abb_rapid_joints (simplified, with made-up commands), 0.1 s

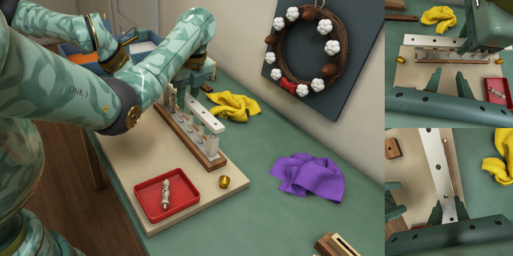R joints 39 -16 -13 64 135 127 76, 509 -36 134, 2 9 -100, 98 -20 0, 27. L joints 47 25 -77 111 48 -91 85, 432 22 159, 53 -23 -82, -40 -92 0, 36. Torso joints 498. Base. Camera 73 -492 561, 55 54 -63, 73 -68 5
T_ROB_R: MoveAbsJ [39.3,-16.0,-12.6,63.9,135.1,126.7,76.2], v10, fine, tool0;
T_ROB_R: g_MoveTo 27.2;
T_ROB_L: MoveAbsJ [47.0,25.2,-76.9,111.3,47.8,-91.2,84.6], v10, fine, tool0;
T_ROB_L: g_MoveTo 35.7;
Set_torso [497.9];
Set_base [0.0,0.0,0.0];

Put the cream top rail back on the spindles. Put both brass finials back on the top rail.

T_ROB_R: MoveAbsJ [39.4,-16.3,-12.3,63.2,135.3,125.8,76.6], v30, fine, tool0;
T_ROB_R: g_MoveTo 17.1;
Set_base [0.0,0.1,0.0];
